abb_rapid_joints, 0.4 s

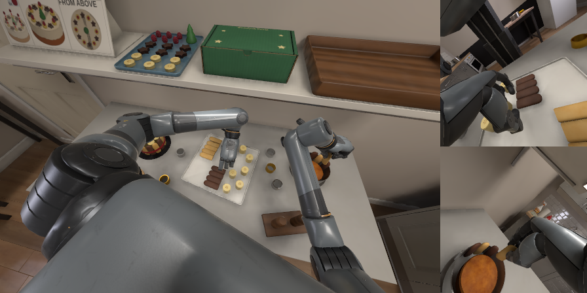R joints 23 6 -29 91 -37 -105 73, 584 -188 162, 8 -26 -96, 59 -77 26, 8, tips 17 34 124, 25 59 125, 6 58 124, -13 40 64. L joints 35 50 -50 102 98 -102 -103, 392 178 54, -12 2 -99, 91 40 -10, 19, tips 17 -21 108, 26 -71 109, 6 -44 75, -13 -41 66. Torso joints 736. Base. Head 30 56. Camera 112 36 659, 48 28 -83, 50 -87 0
T_ROB_R: MoveAbsJ [23.3,5.6,-29.0,91.0,-37.3,-104.7,72.9], vmax, fine, tool0;
T_ROB_R: g_MoveTo 7.8;
T_ROB_R: Set_thumb [17.3,34.2,123.9];
T_ROB_R: Set_index [24.6,59.0,124.8];
T_ROB_R: Set_middle [5.6,58.0,124.4];
T_ROB_R: Set_ring [-13.2,40.3,63.6];
T_ROB_L: MoveAbsJ [34.6,49.6,-50.1,101.8,98.4,-101.5,-102.6], vmax, fine, tool0;
T_ROB_L: g_MoveTo 19.1;
T_ROB_L: Set_thumb [17.0,-21.5,107.9];
T_ROB_L: Set_index [26.1,-70.6,108.8];
T_ROB_L: Set_middle [5.6,-43.6,74.8];
T_ROB_L: Set_ring [-13.1,-40.5,66.5];
Set_torso [736.3];
Set_base [0.0,0.0,0.0];
Set_head [30.1,55.9];

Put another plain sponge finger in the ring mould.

T_ROB_R: MoveAbsJ [26.3,3.9,-20.7,82.9,-35.7,-107.3,85.8], vmax, fine, tool0;
T_ROB_R: g_MoveTo 0.0;
T_ROB_R: Set_thumb [17.3,39.2,122.9];
T_ROB_R: Set_index [24.5,56.4,124.1];
T_ROB_R: Set_middle [5.6,56.7,124.0];
T_ROB_R: Set_ring [-13.1,40.3,63.5];
T_ROB_L: MoveAbsJ [32.6,51.8,-50.8,105.3,96.7,-101.5,-109.0], vmax, fine, tool0;
T_ROB_L: g_MoveTo 19.2;
T_ROB_L: Set_thumb [17.0,-21.7,108.5];
T_ROB_L: Set_index [25.8,-70.7,108.8];
T_ROB_L: Set_middle [5.6,-43.7,74.7];
T_ROB_L: Set_ring [-13.2,-40.6,65.8];
Set_base [0.1,0.0,0.0];
